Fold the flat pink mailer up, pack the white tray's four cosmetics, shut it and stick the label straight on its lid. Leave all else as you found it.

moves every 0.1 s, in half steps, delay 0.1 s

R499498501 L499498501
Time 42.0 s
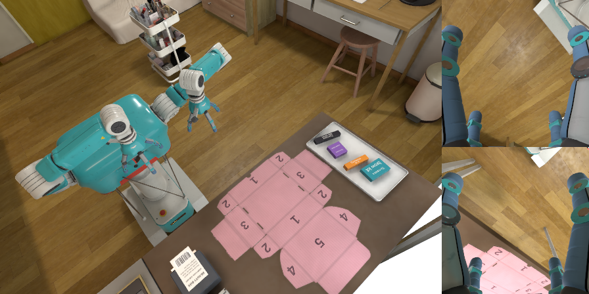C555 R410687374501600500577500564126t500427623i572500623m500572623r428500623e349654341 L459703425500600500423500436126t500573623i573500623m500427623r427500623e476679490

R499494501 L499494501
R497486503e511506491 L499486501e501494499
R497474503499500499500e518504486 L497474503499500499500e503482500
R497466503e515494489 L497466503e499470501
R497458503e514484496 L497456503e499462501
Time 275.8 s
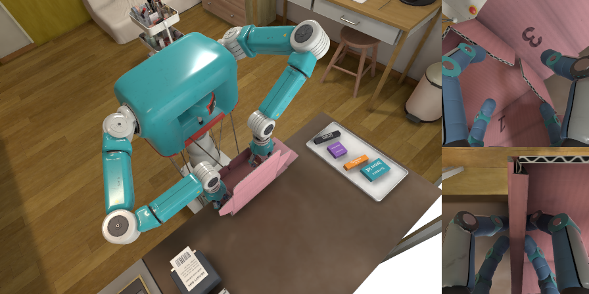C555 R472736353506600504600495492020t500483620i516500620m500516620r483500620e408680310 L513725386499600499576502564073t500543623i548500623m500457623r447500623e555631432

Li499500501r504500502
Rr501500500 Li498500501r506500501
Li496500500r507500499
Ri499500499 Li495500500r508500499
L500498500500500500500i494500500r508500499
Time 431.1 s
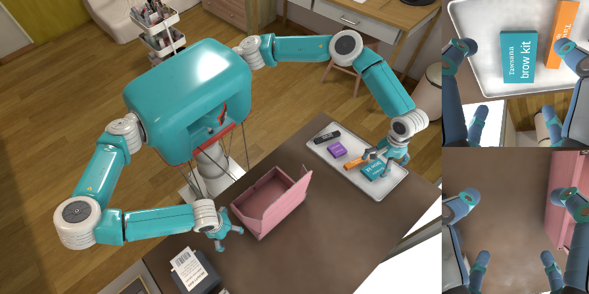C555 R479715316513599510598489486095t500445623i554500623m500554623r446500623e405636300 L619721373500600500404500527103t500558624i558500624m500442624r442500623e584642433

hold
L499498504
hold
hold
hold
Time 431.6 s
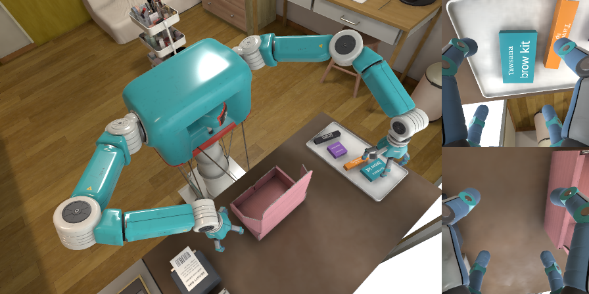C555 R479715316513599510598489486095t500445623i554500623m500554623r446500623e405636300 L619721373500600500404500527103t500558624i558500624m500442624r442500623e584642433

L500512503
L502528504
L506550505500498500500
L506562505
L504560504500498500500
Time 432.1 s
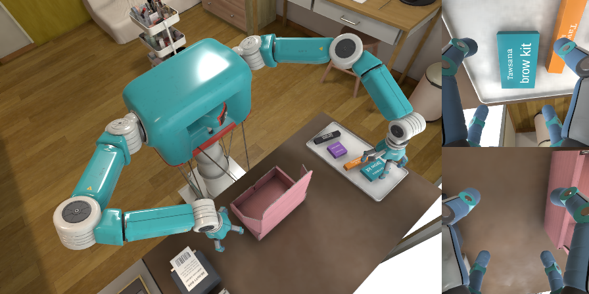C555 R479715316513599510598489486095t500445623i554500623m500554623r446500623e405636300 L620730374500600500403500526103t500558624i558500624m500442624r442500623e585648432

L503548503
L500532503
L500520503
L499508501
hold
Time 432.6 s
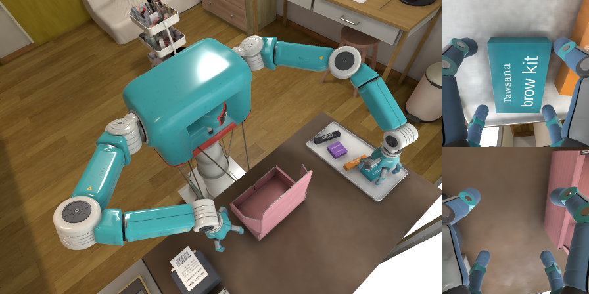C555 R479715316513599510598489486095t500445623i554500623m500554623r446500623e405636300 L620741374500600500403500525103t500558624i558500624m500442624r442500623e585654430

hold
Lt500495500i497500500m500503500r503500500
Lm500504500r504500500
Li497500500
Lt500498500i496500500m500504500r504500500
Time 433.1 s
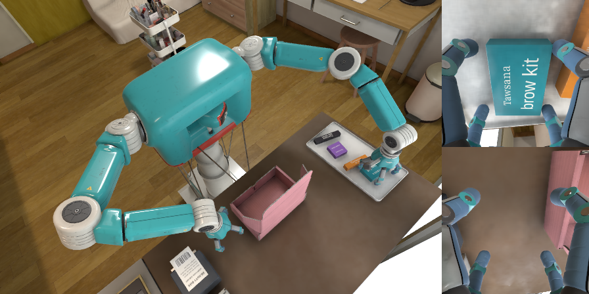C555 R479715316513599510598489486095t500445623i554500623m500554623r446500623e405636300 L620741374500600500403500525098t500555624i556500624m500444623r444500623e585654430

Lm500504500r504500500
Lt500498500i496500500m500504500r504500500
Li496500500m500504500r504500500
Lt500497500i496500500m500504500r504500500
Lt500497500i496500500m500504500r504500500
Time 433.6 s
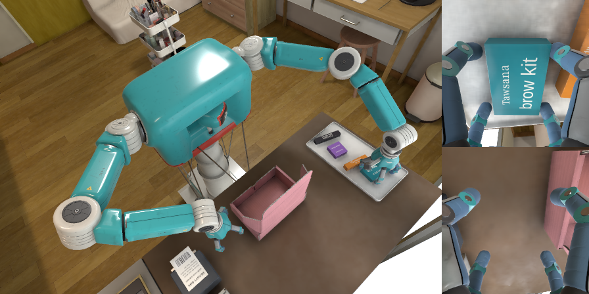C555 R479715316513599510598489486095t500445623i554500623m500554623r446500623e405636300 L620741374500600500403500525089t500552624i551500624m500449623r449500623e585654430

Lt500497500i496500500m500505500r505500500
Lt500497500i496500500r505500500
Lt500497500i496500500m500499500r499500500
Lt500501500i500500499m500499500r499500500
Lt500498500i495500500m500506500r506500500
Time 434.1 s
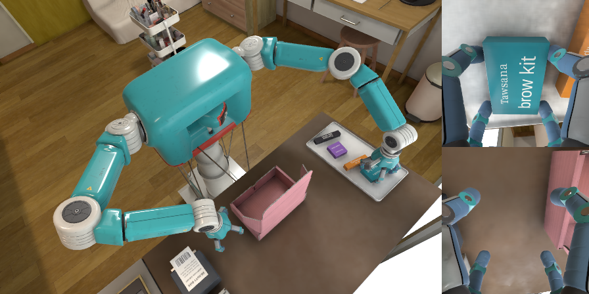C555 R479715316513599510598489486095t500445623i554500623m500554623r446500623e405636300 L620741374500600500403500525083t500549624i547500624m500452623r452500623e585654430

Lr508500500
L499488501t500497500i494500500r507500500
L499480501e500486497
L499468501r505500499e500478500
L497462500e500478506
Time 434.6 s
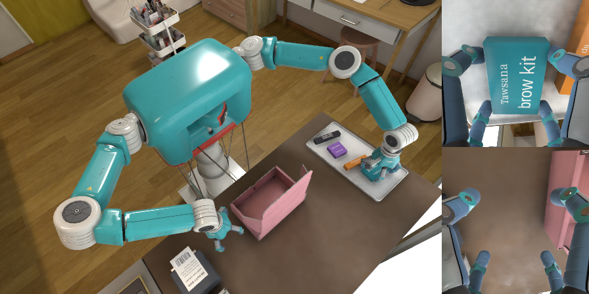C555 R479715316513599510598489486095t500445623i554500623m500554623r446500623e405636300 L620738374500600500403500526082t500549624i546500623m500453624r453500624e585651430

L499464501e500480506
L499472501
L499486501
hold
hold
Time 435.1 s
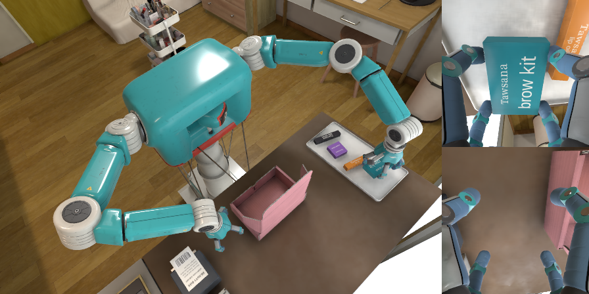C555 R479715316513599510598489486095t500445623i554500623m500554623r446500623e405636300 L620732374500600500403500526082t500549624i546500623m500453624r453500623e585648432

hold
L482486505500510500500
L460476512500522500500
R499496501 L433460521500538500500
L411454528499550501500
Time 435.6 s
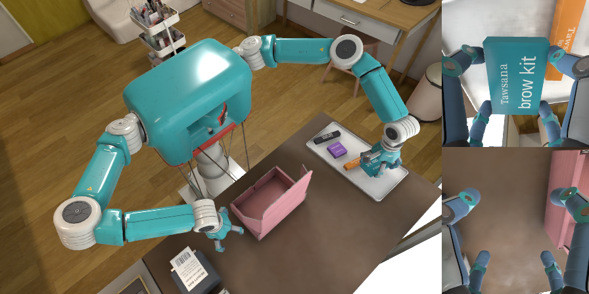C555 R479715316513599510598489486095t500445623i554500623m500554623r446500623e405636300 L615729376500600500407500537082t500549624i546500623m500453624r453500623e586641437

L391458532499556501500e497436551
L382470534500556500500
L375480536501554501500
L373488537501550501500
L375492536501550501500i495501499m501505499r505501500e489470509
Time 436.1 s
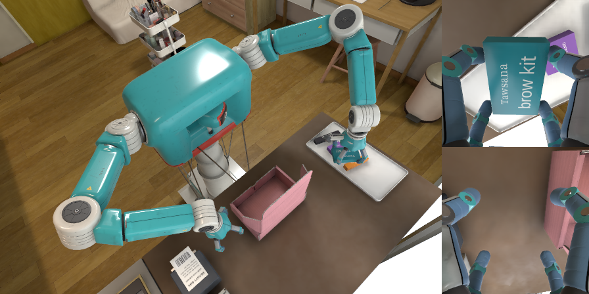C555 R479715316513599510598489486095t500445623i554500623m500554623r446500623e405636300 L588720383500600500433500575082t500548624i546500623m500453624r453500623e585629447

L373492534501550501500i495501499m501505499r505501500
L374492524501550501500i496501499r505501500
L377492512500548500500t500497500i496501500r505501500
L387494483500546500500i496501500m501504500r505501500e473486428
L393496455501544501500i495501500m501504500r505501500e462492405
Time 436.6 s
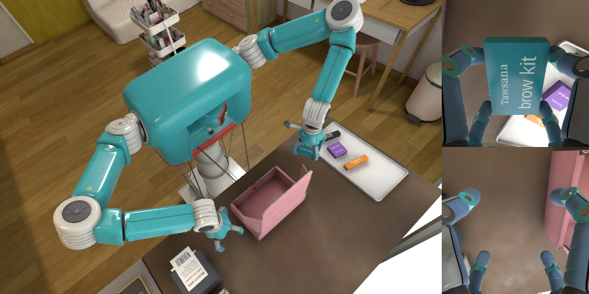C555 R479715316513599510598489486095t500445623i554500623m500554623r446500623e405636300 L554719390501600500474500597082t500548624i546500623m500453623r453500623e581623444

L397498435501540501500i495501500m501504500r505501500e453502394
L402498424500534500500i495501500r505501500e444508394
L411498413500526500500i495501500r505501500e439514400
L419498404500516500500i495501500r505502500
L427498395499508499500i495501500m501504500r505502500
